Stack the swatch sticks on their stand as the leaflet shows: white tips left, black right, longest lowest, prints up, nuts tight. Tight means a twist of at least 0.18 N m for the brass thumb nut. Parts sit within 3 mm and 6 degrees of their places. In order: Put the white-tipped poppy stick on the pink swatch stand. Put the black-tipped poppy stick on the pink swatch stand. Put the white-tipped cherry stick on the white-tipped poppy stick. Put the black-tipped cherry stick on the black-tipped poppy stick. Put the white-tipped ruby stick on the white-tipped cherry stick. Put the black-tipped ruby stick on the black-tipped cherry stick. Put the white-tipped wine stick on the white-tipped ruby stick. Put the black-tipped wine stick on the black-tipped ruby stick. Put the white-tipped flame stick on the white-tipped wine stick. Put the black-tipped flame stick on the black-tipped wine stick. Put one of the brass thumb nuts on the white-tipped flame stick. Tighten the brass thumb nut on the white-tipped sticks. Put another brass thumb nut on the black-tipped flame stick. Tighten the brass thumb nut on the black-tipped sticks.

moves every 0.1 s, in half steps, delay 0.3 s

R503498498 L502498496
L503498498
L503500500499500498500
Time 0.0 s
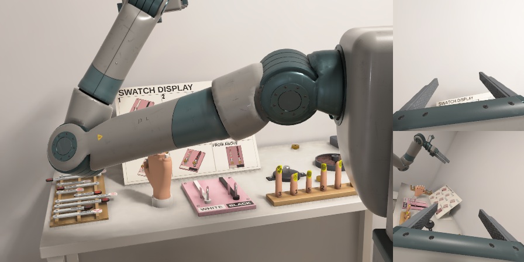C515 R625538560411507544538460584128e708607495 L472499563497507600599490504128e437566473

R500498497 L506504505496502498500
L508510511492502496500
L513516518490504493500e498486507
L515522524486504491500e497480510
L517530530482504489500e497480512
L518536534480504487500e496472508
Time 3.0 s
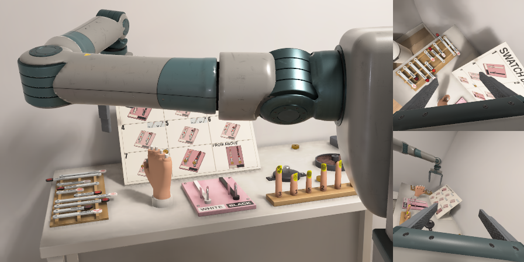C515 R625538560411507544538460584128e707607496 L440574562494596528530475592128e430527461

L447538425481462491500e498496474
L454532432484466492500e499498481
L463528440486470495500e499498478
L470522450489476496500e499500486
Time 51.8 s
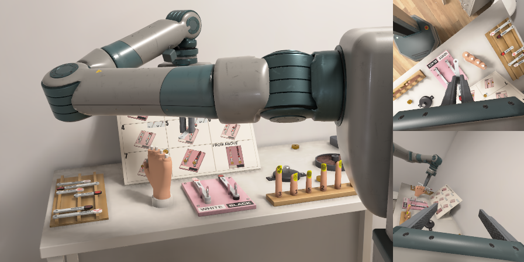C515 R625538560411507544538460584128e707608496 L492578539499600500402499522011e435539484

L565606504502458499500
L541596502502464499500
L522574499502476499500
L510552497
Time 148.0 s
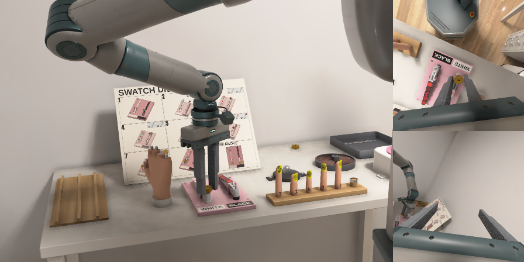C515 R625483560411507544538460584128e708552495 L501613524499600500437500423033e438507482

hold
hold
L502498499500498500467
hold
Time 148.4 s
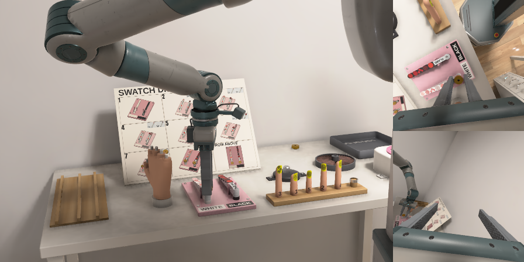C515 R625483560411507544538460584128e708552495 L501613524500600500493500400033e438509480

hold
hold
L502498499500520500500
L502498499500562500500
L502498499501602502500
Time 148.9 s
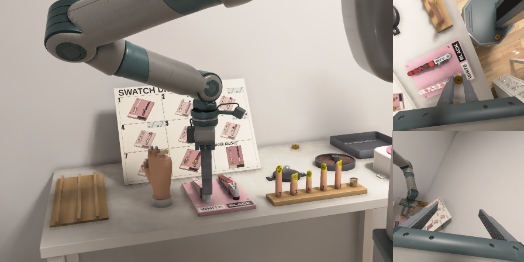C515 R625483560411507544538460584128e708552496 L501613524500600500495500400024e438508481

L502498499500626503500
L502498499500634503500
L502498499498636501500
L502498499498638501500
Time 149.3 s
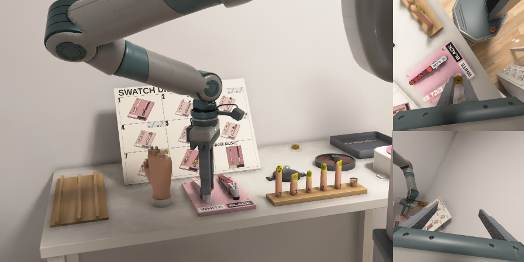C515 R625483560411507544538460584128e708552496 L501613524500600500467500405023e438508481

L502498499498638501500
L502498499498638501500e502490513
L502498499498638501500
L503498500500638503500
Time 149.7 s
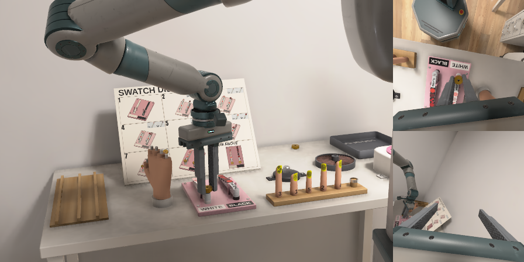C515 R625483560411507544538460584128e708552496 L501613524500600500410500456023e438507482

L503498500501638502500
L503498500501638502500
L503498500500638500500
L503498500500638500500
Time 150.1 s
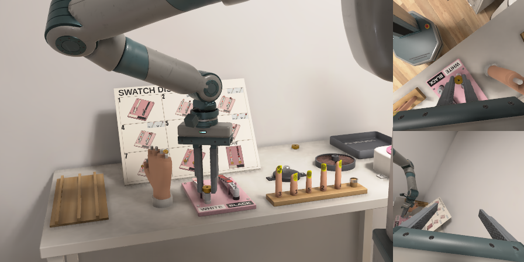C515 R625483560411507544538460584128e708552495 L501613524500600500406500534023e438505483

L503498500501638502500
L504498499501638502500e502492513
L504498499501638502500
L504498499498638501500
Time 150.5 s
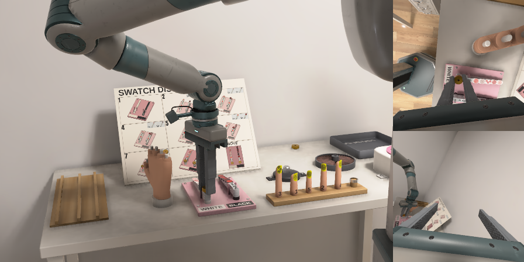C515 R625483560411507544538460584128e708552495 L501613524500600500459500591023e438504484

L504498499498638501500
L503498498498638501500
L503498498500638500500
L503498498500638500500
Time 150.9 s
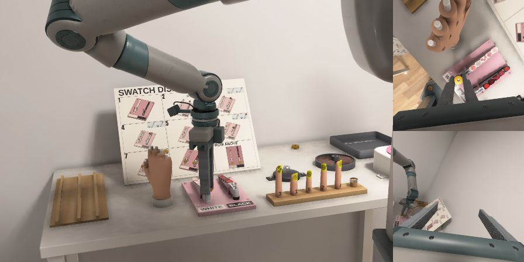C515 R625483560411507544538460584128e708552496 L501613524499600500546500589023e439503486

L503498498498638501500e502490513
L503498498498638501500
L503498498498638501500
L503498498498618501500
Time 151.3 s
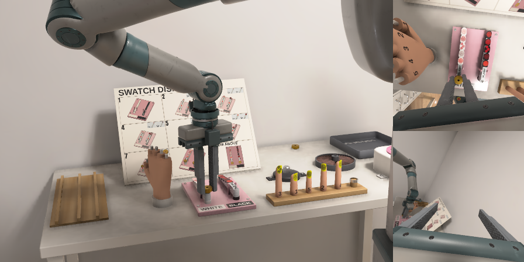C515 R625483560411507544538460584128e708552496 L501613524499600501593500538023e439502487

L502496499500576500500
hold
hold
hold
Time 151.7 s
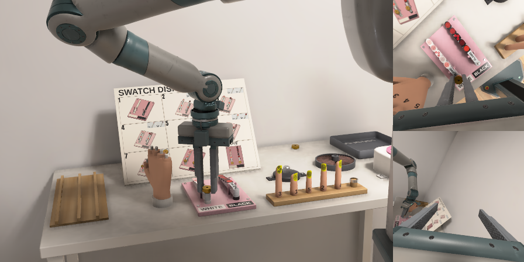C515 R625483560411507544538460584128e708552496 L501613524500600500592501462023e439500488

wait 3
L503496498
L504496499
hold
hold
L504494499500500500510
hold
hold
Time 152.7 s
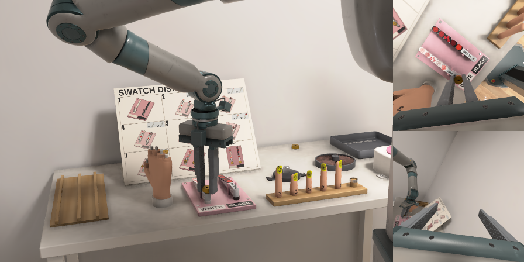C515 R625483560411507544538460584128e708552496 L501613524500600500585501448023e439500488

hold
L500500497500480500500
L500500497500438500500
L500498497500398500500
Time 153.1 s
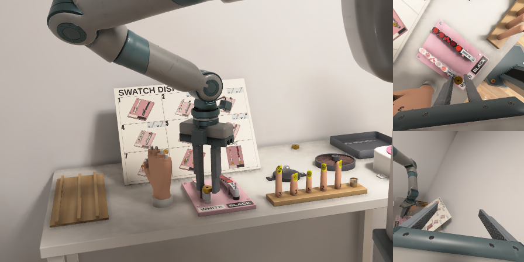C515 R625483560411507544538460584128e708552496 L501613524500600500585501448033e439500489

L500498497500374500500
L500498497503366500500e500506497
L500498497503364500500
L502498499502364499500
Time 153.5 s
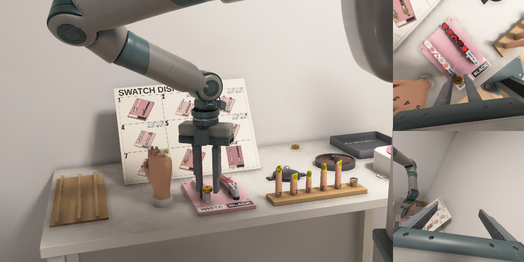C515 R625483560411507544538460584128e708552496 L501613524500600500597500474033e439501488

L502498499502362499500
L502498499500362500500
L500498497500362500500
L502498499502362499500
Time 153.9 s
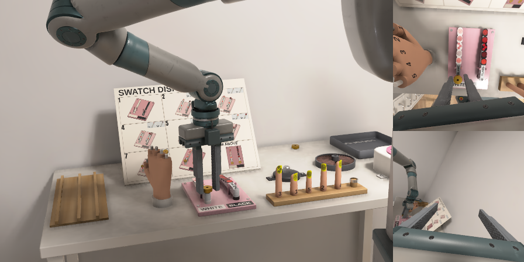C515 R625483560411507544538460584128e708552495 L501613524500600501587500550033e439502487

L500498497502362499500
L500498497502362499500e502506499
L500498497500364500500
L502498499500364500500
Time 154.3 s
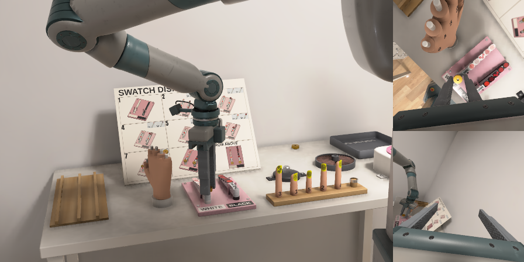C515 R625483560411507544538460584128e708552495 L501613524499600500525500597033e439503485

L503498498500362500500
L503498498502362499500
L502498499502362499500
L500498497502362499500
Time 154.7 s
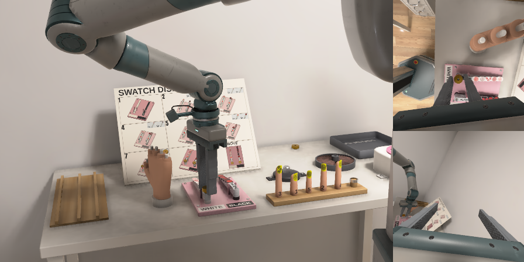C515 R625483560411507544538460584128e708552496 L501613524499600500448499585033e438504485

L500498497502362499500e499504496
L500498497502364499500
L502498499502364499500
L502498499500362500500
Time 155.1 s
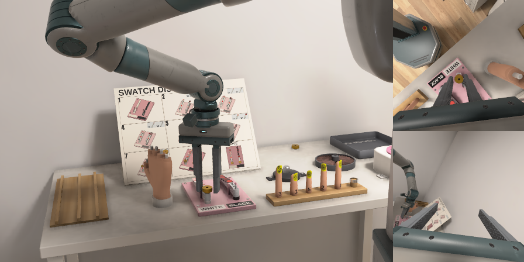C515 R625483560411507544538460584128e708552496 L501613524499600501402499522033e438506483

L502498499500362500500
L500498497502362499500
L500498497502362499500
L502498499502384499500e500506497
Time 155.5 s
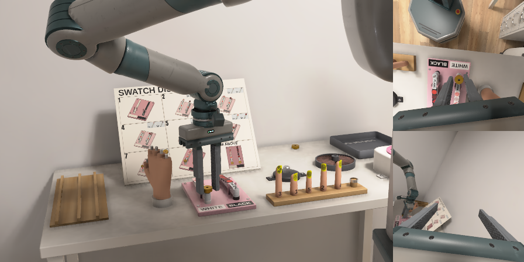C515 R625483560411507544538460584128e708552495 L501613524499600501416500445033e438507482

L503498498502426499500
L503498498500464500500
L502498499500488500500
L502498499500498500467
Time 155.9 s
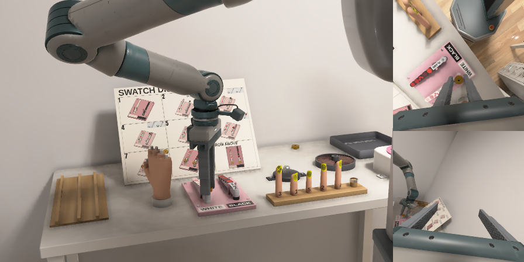C515 R625483560411507544538460584128e708552495 L501613524499600500479500402033e438509481

hold
hold
hold
L502496499500520500500
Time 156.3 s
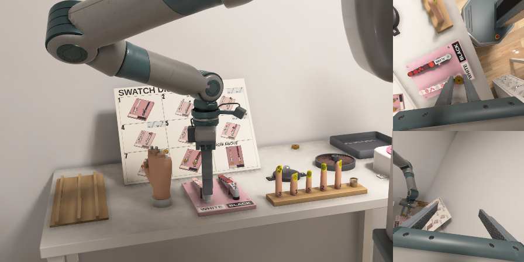C515 R625483560411507544538460584128e708552496 L501613524499600500495500400025e438509481

L502498499500562500500
L502498499500602500500
L502498499500626500500
L501498502500634500500
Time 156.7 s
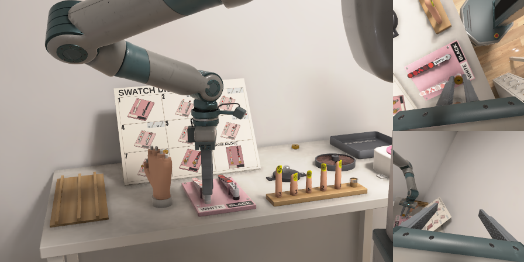C515 R625483560411507544538460584128e708552496 L501613524499600500488500401025e438509481

L501498502500638500500e502490513
L501498502501638502500
L501498502501640502500
L504498502501640502500
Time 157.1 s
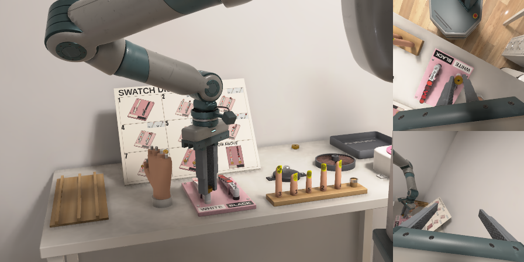C515 R625483560411507544538460584128e708552496 L501613524500600500427500432025e438508481

L504498502501640502500
L504498502500640500500
L504496502500640500500
L506496501500638500500e505494514
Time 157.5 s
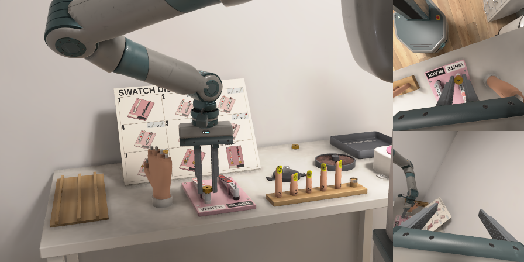C515 R625483560411507544538460584128e708552496 L501613524499600500400499505025e438506483

L507496502500638500500
L507496502500640500500
L507496502500640500500
L507498500502640499500
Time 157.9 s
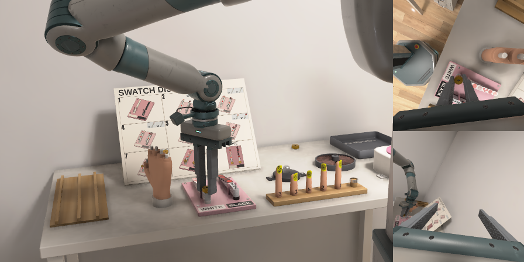C515 R625483560411507544538460584128e708552496 L501613524499600500434500575024e438505484

L507498500500640500500e501490512
L507498500499640498500
L507498500499638498500
L507498500499638498500
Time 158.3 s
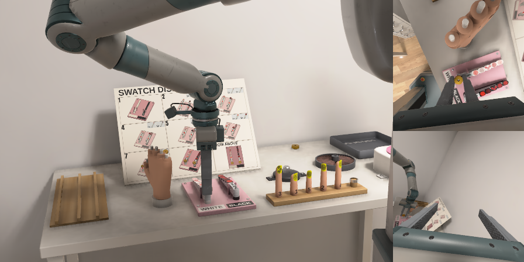C515 R625483560411507544538460584128e708552496 L500613524499600500508500600024e438504485

L506496498500638500500
L506498498500640500500
L506498498500640500500
L506498498498640501500e504490515
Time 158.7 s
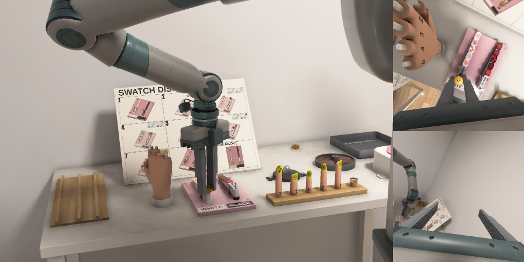C515 R625483560411507544538460584128e708553496 L501613524499600500577501564024e439502487

L505496496498640501500
L505496496498620501500
L505496496500578500500
hold
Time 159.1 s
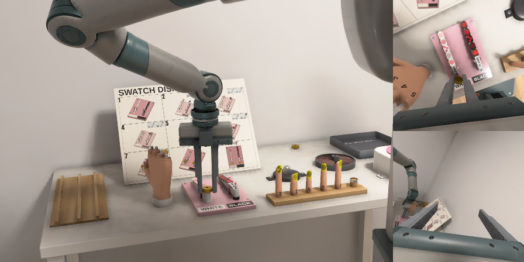C515 R625483560411507544538460584128e708552495 L501613524499600501598501479024e439501488

hold
L503496498
hold
L503496498500500500510
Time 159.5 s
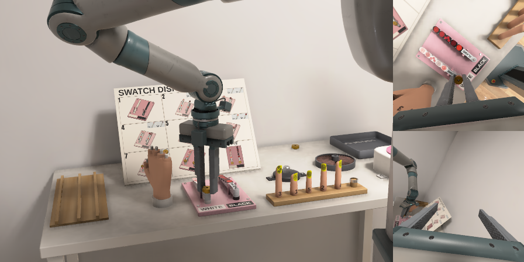C515 R625483560411507544538460584128e708552495 L501613524499600501585501448024e439500489

L503496498500500500508
hold
hold
L502500499500494500500
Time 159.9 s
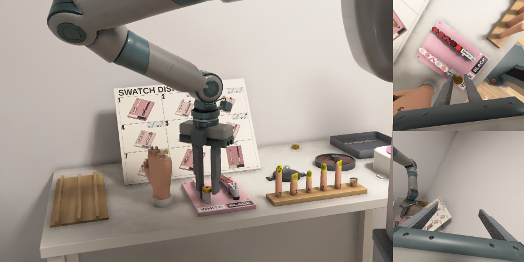C515 R625483560411507544538460584128e708552495 L501613524499600501585501447034e439500489

L500498497500460500500
L500498497500416500500
L500498497502384499500
L500498497502370499500
